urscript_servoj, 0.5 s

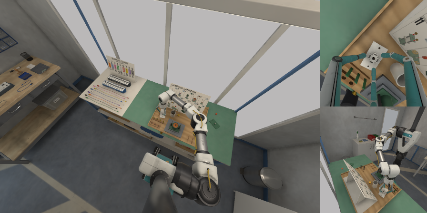R joints 77 -9 -98 52 -97 78 -43, 518 214 58, 0 -1 -100, 28 -96 1, 54, tips 0 -33 200, 29 16 200, -29 17 200. Torso joints 489. Base. Camera 38 26 1136, 43 20 -88, 42 -91 0
servoj([1.3458, -0.1636, -1.7061, 0.9015, -1.6973, 1.3590, -0.7580])
rq_move(176)
set_thumb([0.000, -0.033, 0.200])
set_index([0.029, 0.016, 0.200])
set_middle([-0.029, 0.017, 0.200])
set_torso([0.489])
set_base([0.000, 0.000, 0.0000])

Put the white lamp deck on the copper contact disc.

servoj([1.3232, -0.1593, -1.7132, 0.8928, -1.7044, 1.3332, -0.7682])
rq_move(175)
set_index([0.030, 0.016, 0.199])
set_base([0.000, 0.000, 0.0001])
